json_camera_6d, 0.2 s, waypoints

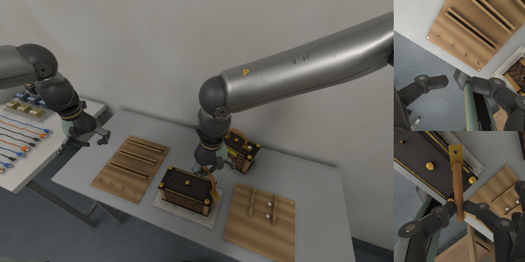R 36 128 578, -1 66 75, 89 -34 31, 5, tips 0 -12 144, 23 78 145, 0 11 146, -23 81 144. L -360 49 635, 0 66 75, 98 -13 12, 25, tips 0 22 129, 23 -98 133, 0 -21 131, -23 -103 129. Base. Camera 760, 0 -66 -75
{"right": {"position": [0.036, 0.128, 0.578], "rotation": [-0.458, -0.670, 0.585, 0.889, -0.340, 0.307], "gripper": 0.005, "thumb": [0.000, -0.012, 0.144], "index": [0.023, 0.078, 0.145], "middle": [0.000, 0.011, 0.146], "ring": [-0.023, 0.081, 0.144]}, "left": {"position": [-0.360, 0.049, 0.635], "rotation": [-0.177, -0.738, 0.651, 0.984, -0.132, 0.118], "gripper": 0.025, "thumb": [0.000, 0.022, 0.129], "index": [0.023, -0.098, 0.133], "middle": [0.000, -0.021, 0.131], "ring": [-0.023, -0.103, 0.129]}, "base": [0.000, 0.000, 0.000]}

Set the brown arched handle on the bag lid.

{"right": {"position": [0.021, 0.127, 0.579], "rotation": [-0.591, -0.606, 0.531, 0.806, -0.440, 0.395], "gripper": 0.000, "thumb": [0.000, 0.003, 0.137], "index": [0.023, 0.077, 0.145], "middle": [0.000, -0.014, 0.133], "ring": [-0.023, 0.081, 0.144]}, "left": {"position": [-0.360, 0.049, 0.635], "rotation": [-0.177, -0.738, 0.651, 0.984, -0.131, 0.119], "gripper": 0.026, "thumb": [0.000, 0.022, 0.129], "index": [0.023, -0.102, 0.129], "middle": [0.000, -0.021, 0.131], "ring": [-0.023, -0.102, 0.129]}, "base": [0.000, 0.000, 0.000]}
